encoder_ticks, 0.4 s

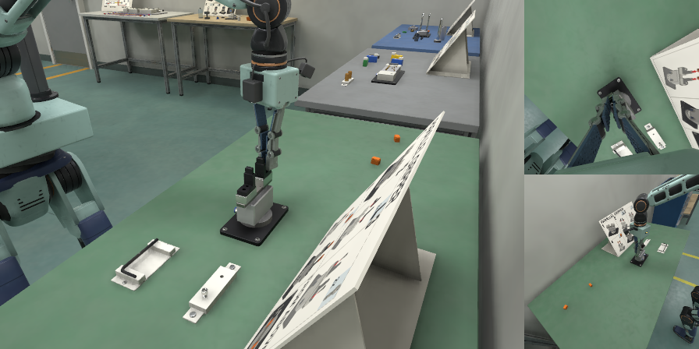R joints -21 48 5 67 -4 66 -54, 596 251 123, -1 -1 -100, 99 -17 0, 8. Torso joints 385. Base. Camera 995 -299 455, -53 70 -48, 80 60 0
1807,2590,2105,2813,2000,2796,1435,8,385,0,0,2048

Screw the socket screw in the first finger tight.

1801,2586,2098,2821,2003,2786,1494,15,385,0,0,2048
